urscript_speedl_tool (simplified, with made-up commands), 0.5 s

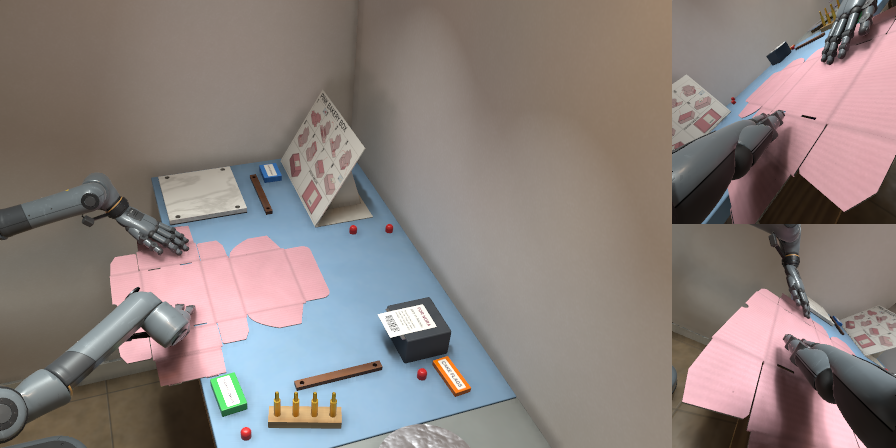R -332 1213 1116, -4 100 7, -5 -7 100, 28, tips 58 103 74, 33 143 97, 6 152 102, -22 144 97. L -457 1214 1442, 8 100 -4, -99 9 12, 27, tips 58 -103 74, 33 -142 96, 6 -151 103, -22 -144 97. Base. Camera 2059, 2 60 80, 100 -4 0

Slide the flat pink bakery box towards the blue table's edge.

right: speedl(in_tool([-0.001, 0.003, -0.004, -0.03, -0.01, 0.00]), a=5)
right: rq_move(191)
right: set_thumb([0.000, 0.000, 0.000])
right: set_index([0.000, 0.000, 0.000])
right: set_middle([0.000, 0.005, -0.004])
right: set_ring([0.000, 0.000, 0.000])
left: speedl(in_tool([-0.030, -0.076, -0.165, 0.03, 0.25, -0.11]), a=5)
left: rq_move(187)
left: set_thumb([0.000, 0.000, 0.000])
left: set_index([0.000, 0.000, 0.000])
left: set_middle([0.000, -0.017, -0.017])
left: set_ring([0.000, 0.000, 0.000])
set_base([0.000, 0.000, 0.002])
